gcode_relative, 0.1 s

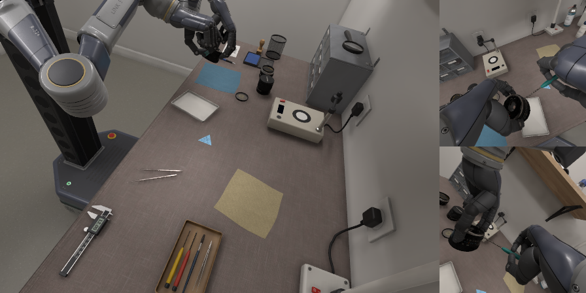R 514 7 253, 45 -3 -89, 86 30 42, 0, tips 18 36 107, 19 54 108, 7 45 63, -10 43 56, -22 42 51. L 496 107 220, -23 -36 -91, -97 0 25, 55, tips 16 -13 124, 24 -83 125, 6 -84 125, -10 -43 55, -22 -42 51. Camera 685 -605 596, -8 65 -75, 94 30 16

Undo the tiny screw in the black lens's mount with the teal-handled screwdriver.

T1 G91 G1 X0.5 Y0.9 Z0.1
T2 G91 G1 X0.0 Y0.0 Z0.0 A0.0 B0.0 C0.0 S39.7
